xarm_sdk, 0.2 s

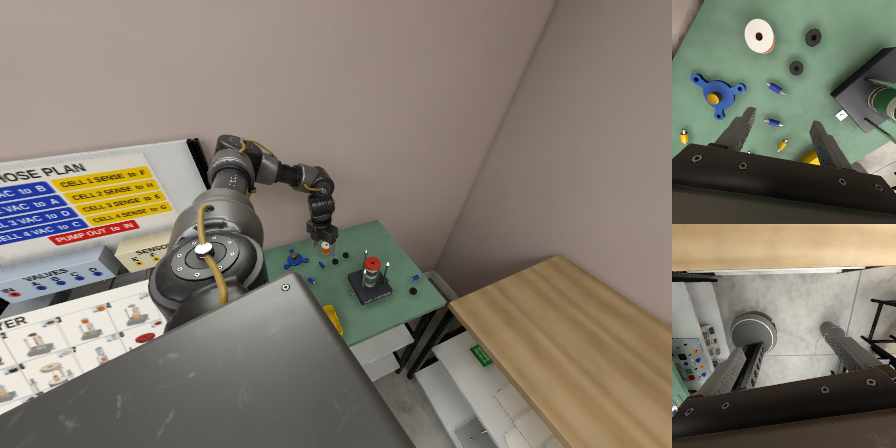R 422 -472 1320, 0 0 -100, 0 -100 0, 110. L 388 590 997, 0 0 -100, 33 -94 0, 74. Head 56 41. Camera 98 70 1633, 42 63 -65, 83 -56 0
right.set_servo_cartesian([421.6, -471.6, 1319.8, 180.0, 0.0, 0.0])
right.set_gripper_position(850)
left.set_servo_cartesian([387.9, 590.5, 996.6, 179.8, -0.1, 19.4])
left.set_gripper_position(570)
head.move(56.1, 40.8)

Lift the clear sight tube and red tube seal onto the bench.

right.set_servo_cartesian([421.5, -472.0, 1319.8, 180.0, 0.0, -0.1])
left.set_servo_cartesian([423.3, 535.5, 1020.4, 179.9, -0.1, 18.7])
